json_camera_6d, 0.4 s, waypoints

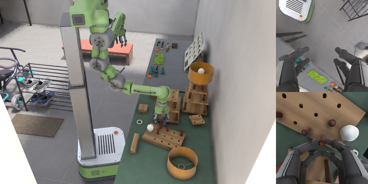R 159 205 1674, -1 81 59, -100 4 -7, 14, tips 18 -15 146, 18 15 146, -18 8 144, -18 -9 144. L -158 -450 2239, -1 81 59, -53 -51 68, 69, tips 18 43 147, 18 -43 147, -18 -43 146, -18 43 147. Base. Camera 1228, 1 -81 -59
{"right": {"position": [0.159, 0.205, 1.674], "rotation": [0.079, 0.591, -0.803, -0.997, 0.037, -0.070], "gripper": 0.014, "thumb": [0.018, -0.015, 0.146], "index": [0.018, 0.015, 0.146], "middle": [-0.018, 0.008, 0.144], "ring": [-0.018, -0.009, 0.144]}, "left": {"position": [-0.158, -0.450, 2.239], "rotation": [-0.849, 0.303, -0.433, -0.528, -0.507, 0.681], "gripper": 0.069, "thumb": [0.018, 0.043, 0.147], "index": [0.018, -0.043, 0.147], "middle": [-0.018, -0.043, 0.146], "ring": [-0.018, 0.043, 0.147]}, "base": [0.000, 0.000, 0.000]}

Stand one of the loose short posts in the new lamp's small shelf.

{"right": {"position": [0.160, 0.179, 1.656], "rotation": [0.079, 0.591, -0.803, -0.997, 0.036, -0.071], "gripper": 0.000, "thumb": [0.018, -0.014, 0.146], "index": [0.018, 0.012, 0.145], "middle": [-0.018, 0.012, 0.145], "ring": [-0.018, -0.014, 0.146]}, "left": {"position": [-0.158, -0.450, 2.239], "rotation": [-0.849, 0.303, -0.433, -0.528, -0.507, 0.681], "gripper": 0.070, "thumb": [0.018, 0.043, 0.147], "index": [0.018, -0.043, 0.146], "middle": [-0.018, -0.043, 0.146], "ring": [-0.018, 0.042, 0.146]}, "base": [0.000, 0.000, 0.000]}
